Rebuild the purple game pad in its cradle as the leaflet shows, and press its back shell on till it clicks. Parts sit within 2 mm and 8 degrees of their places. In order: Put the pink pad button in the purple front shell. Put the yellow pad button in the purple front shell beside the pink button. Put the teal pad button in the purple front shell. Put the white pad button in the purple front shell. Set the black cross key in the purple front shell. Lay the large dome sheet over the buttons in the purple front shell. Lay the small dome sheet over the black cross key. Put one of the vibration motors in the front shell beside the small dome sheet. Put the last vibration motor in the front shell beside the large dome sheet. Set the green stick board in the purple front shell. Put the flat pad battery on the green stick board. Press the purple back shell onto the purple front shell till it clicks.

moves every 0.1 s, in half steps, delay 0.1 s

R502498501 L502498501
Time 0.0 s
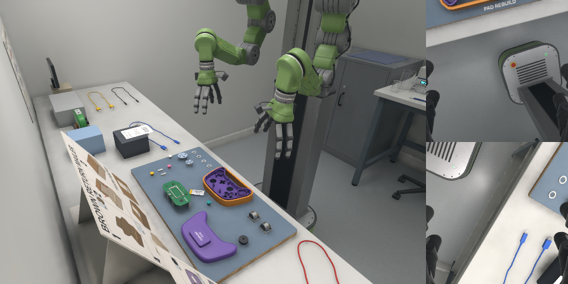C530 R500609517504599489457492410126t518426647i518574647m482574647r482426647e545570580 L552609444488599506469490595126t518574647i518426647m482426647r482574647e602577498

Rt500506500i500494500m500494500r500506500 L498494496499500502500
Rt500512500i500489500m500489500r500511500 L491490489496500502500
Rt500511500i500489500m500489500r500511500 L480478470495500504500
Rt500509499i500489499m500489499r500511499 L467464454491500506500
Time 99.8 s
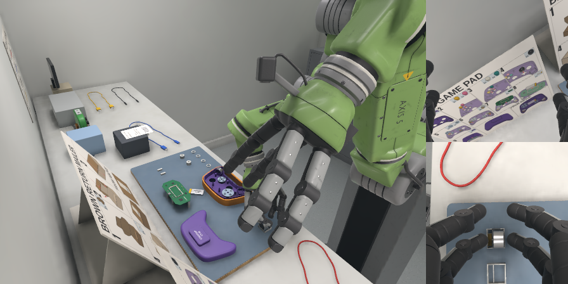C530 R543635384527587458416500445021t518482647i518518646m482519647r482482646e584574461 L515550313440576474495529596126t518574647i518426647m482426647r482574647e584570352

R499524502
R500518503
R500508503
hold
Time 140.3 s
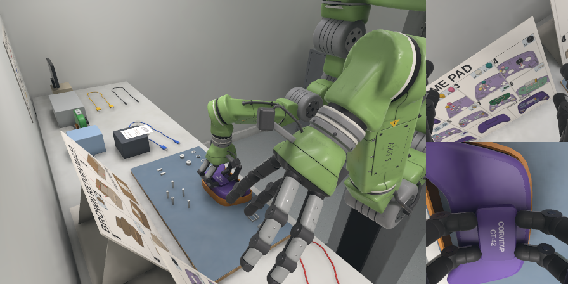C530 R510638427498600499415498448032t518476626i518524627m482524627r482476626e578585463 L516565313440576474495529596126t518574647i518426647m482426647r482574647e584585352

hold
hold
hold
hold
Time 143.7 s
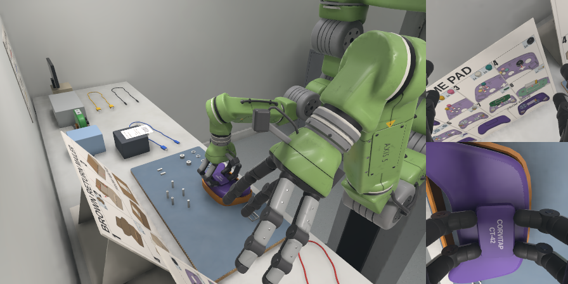C530 R510637427499600500415499448032t518475629i518523629m482523629r482476629e578583463 L515565313440576474495529596126t518574647i518426647m482426647r482574647e584585351

R506526505
R506534505
R508542506t500501501r500504500
R510550507
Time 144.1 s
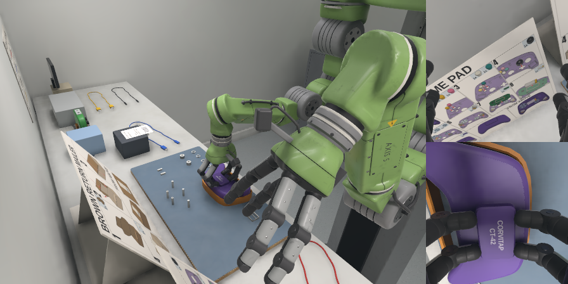C530 R510638427498600499415498448032t518475627i518523628m482524628r482476627e578584464 L516565313440576474495529596126t518574647i518426647m482426647r482574647e584585351

R510558507
R511562508
R511564508
R494504501500500500500
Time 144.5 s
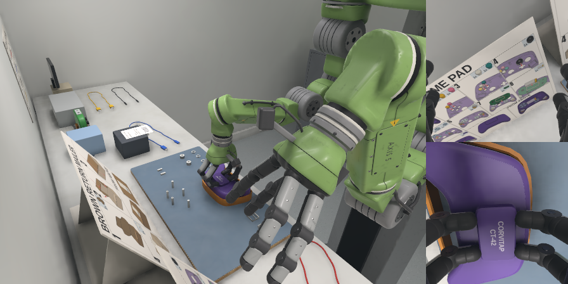C530 R510638427497600499415497448033t518475626i518524627m482525627r482476626e579585464 L516565313440576474495529596126t518574647i518426647m482426647r482574647e584585352

hold
hold
R500508503
hold
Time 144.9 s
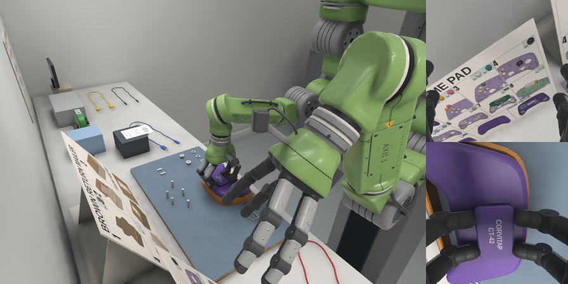C530 R510637427498600499415498448032t518475628i518522629m482523629r482475629e578584464 L515565313440576474495529596126t518574647i518426647m482426647r482574647e583585351

R502506504
hold
R502502501
R503502502
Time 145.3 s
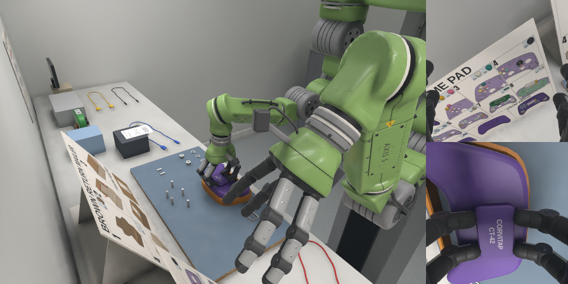C530 R510637427498600499415498448032t518475629i518523630m482523630r482475629e579584464 L515565313440576474495529596126t518574647i518426647m482426647r482574647e584585351

R503500502
hold
R503498502
R502494501m500496498
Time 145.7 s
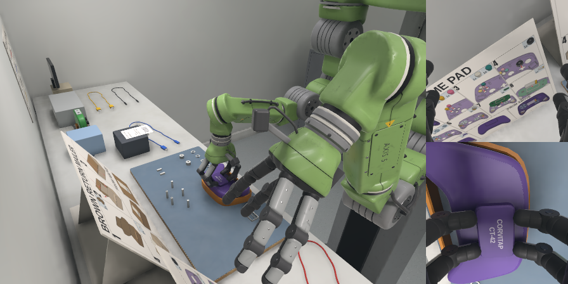C530 R510637427498600499415497448032t518475629i518523630m482524630r482476629e579584464 L515565313440576474495529596126t518574647i518426647m482426647r482574647e584585351

R502490501
hold
Rm500496499e496504499
hold
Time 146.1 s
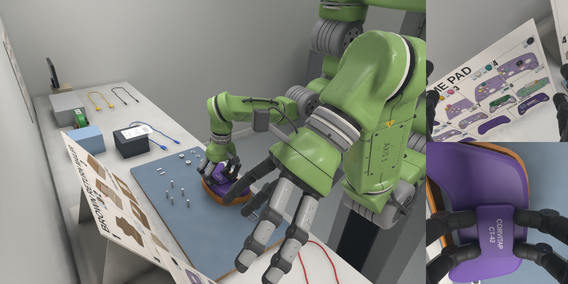C530 R510636427498600499415497448032t518475630i518523630m482523630r482475630e579584464 L515565313440576474495529596126t518574647i518426647m482426647r482574647e584585351

hold
R502494501500500497500
R502490501
R502484504501500498500
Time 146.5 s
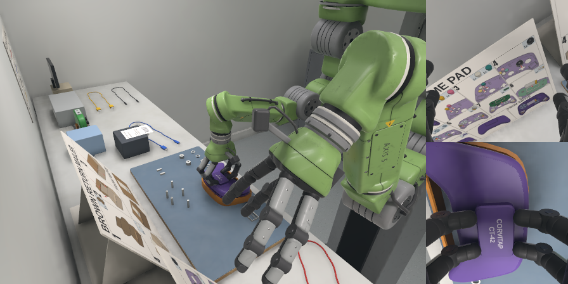C530 R510634427499600499415499448032t518475630i518523630m482523630r482475630e578583463 L515565313440576474495529596126t518574647i518426647m482426647r482574647e584585351

R502482504502500497500
R503486502
R502490501
R502494501
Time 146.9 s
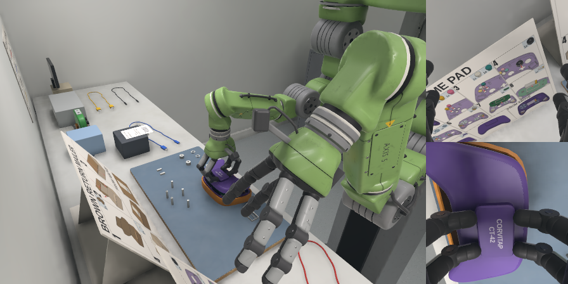C530 R510632427500600500415500448032t518475630i518523630m482523630r482475630e577581463 L515565313440576474495529596126t518574647i518426647m482426647r482574647e584585351

hold
hold
R500506503
R500514503
R502516501
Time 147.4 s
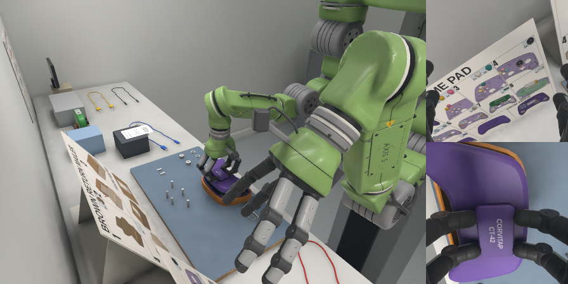C530 R510633427500600500415500448032t518475630i518523630m482523630r482475630e577582463 L515565313440576474495529596126t518574647i518426647m482426647r482574647e584585351

R500514500t500502499
R502512501
R502510501
R502508501
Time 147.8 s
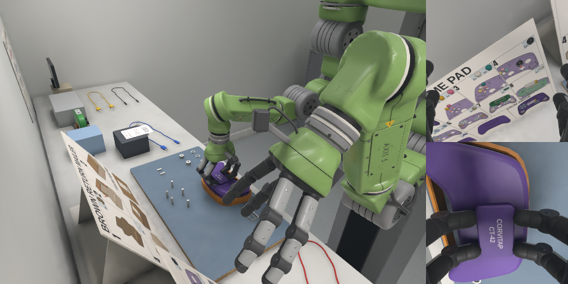C530 R510636427500600500415500448032t518475630i518523630m482523630r482476630e577583463 L515565313440576474495529596126t518574647i518426647m482426647r482574647e584585351

R502506501
R503508502
R503512502
R505520504m500497499
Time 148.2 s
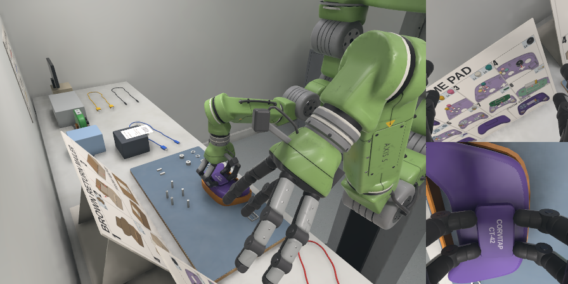C530 R510637427500600500415500448032t518475629i518523629m482523629r482475629e577583463 L515565313440576474495529596126t518574647i518426647m482426647r482574647e584585351

R506528505m500497500r500505499
R508536506t500501501m500496500
R508542506
R508548506
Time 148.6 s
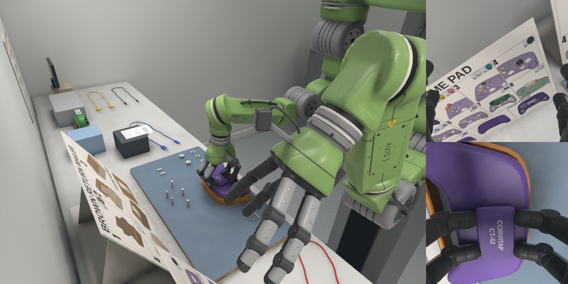C530 R510637427499600499415498448032t518475628i518523628m482524629r482476628e578584463 L516565313440576474495529596126t518574647i518426647m482426647r482574647e583585351

R510556507
R511560508
R511564508
hold
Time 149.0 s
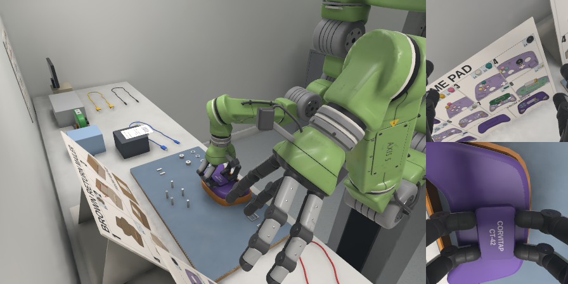C530 R510638427498600499415498448032t518475626i518523627m482524628r482476626e578584463 L516565313440576474495529596126t518574647i518426647m482426647r482574647e584585351

R494504501500500500500
hold
hold
L500498503
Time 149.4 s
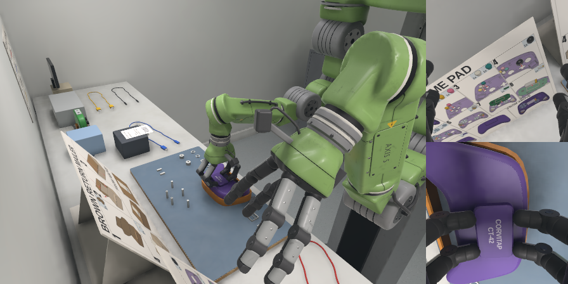C530 R509637427498600499415498448032t518474629i518522629m482522630r482474629e578584463 L515566313440576474495529596126t518574647i518426647m482426647r482574647e583585351

hold
R499508502
R500506503
R500504503
